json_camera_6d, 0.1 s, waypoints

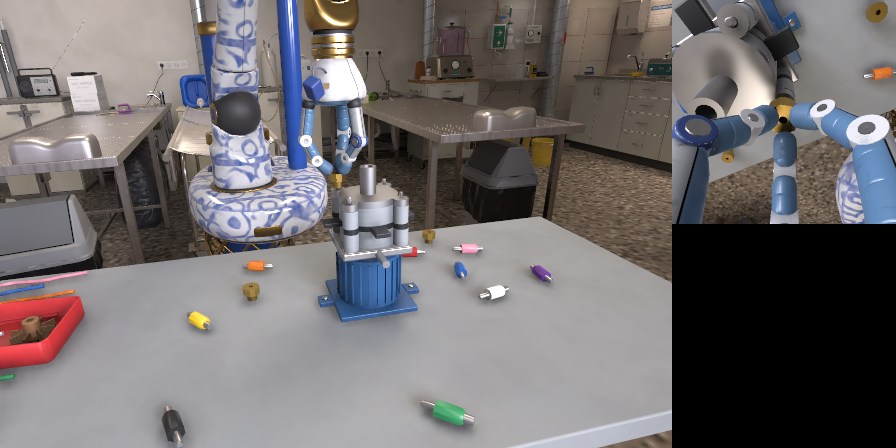R 1 -90 638, 3 93 36, -69 -24 68, 12, tips 0 -13 145, 13 6 146, -12 8 146. Base. Camera 1160, -3 -93 -36
{"arm": {"position": [0.001, -0.090, 0.638], "rotation": [-0.720, 0.272, -0.639, -0.693, -0.237, 0.681], "gripper": 0.012, "thumb": [0.000, -0.013, 0.145], "index": [0.013, 0.006, 0.146], "middle": [-0.012, 0.008, 0.146]}, "base": [0.000, 0.000, 0.000]}

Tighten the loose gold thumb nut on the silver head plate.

{"arm": {"position": [0.001, -0.091, 0.638], "rotation": [-0.731, 0.268, -0.627, -0.681, -0.243, 0.690], "gripper": 0.000, "thumb": [0.000, -0.012, 0.144], "index": [0.008, 0.005, 0.144], "middle": [-0.009, 0.005, 0.144]}, "base": [0.000, 0.000, 0.000]}
